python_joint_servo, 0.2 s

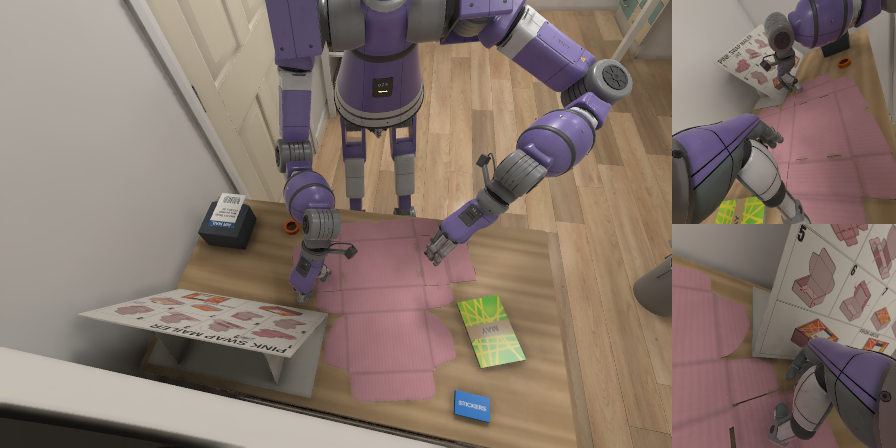R joints 38 13 -19 95 -7 -94 60, 501 -198 16, -11 11 -99, 72 -68 -16, 22, tips 16 20 106, 17 72 107, 6 43 74, -10 40 65. L joints 67 57 -62 113 74 -53 -13, 436 133 115, 0 0 -100, -48 88 0, 96, tips 15 12 123, 21 -106 124, 4 -106 125, -13 -107 122. Torso joints 477. Base. Camera 816 -67 828, -53 -8 -84, 0 100 -10
right.servo_j([0.667, 0.221, -0.337, 1.657, -0.118, -1.643, 1.042])
right.gripper.move(0.022)
right.move_thumb(0.016, 0.020, 0.106)
right.move_index(0.017, 0.072, 0.107)
right.move_middle(0.006, 0.043, 0.074)
right.move_ring(-0.010, 0.040, 0.065)
left.servo_j([1.161, 0.989, -1.082, 1.978, 1.284, -0.932, -0.228])
left.gripper.move(0.096)
left.move_thumb(0.015, 0.012, 0.123)
left.move_index(0.021, -0.106, 0.124)
left.move_middle(0.004, -0.106, 0.125)
left.move_ring(-0.013, -0.107, 0.122)
torso.move(0.477)
base.move(0.000, 0.000, 0.000)

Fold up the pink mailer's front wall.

right.servo_j([0.666, 0.222, -0.337, 1.660, -0.118, -1.643, 1.041])
right.move_thumb(0.016, 0.021, 0.107)
right.move_middle(0.006, 0.044, 0.074)
right.move_ring(-0.010, 0.041, 0.066)
left.servo_j([1.142, 0.957, -1.104, 1.913, 1.334, -0.913, -0.376])
